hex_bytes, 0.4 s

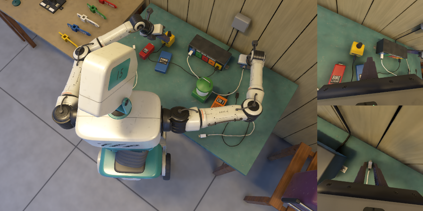R 472 1299 704, 9 94 33, 97 0 -25, 26. L 18 1181 815, 56 81 19, 82 -50 -28, 0. Base. Camera 2095, -2 94 33, 100 3 0

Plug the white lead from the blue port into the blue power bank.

7FB7F6803800800800FFF800800800800800800FFF800800800
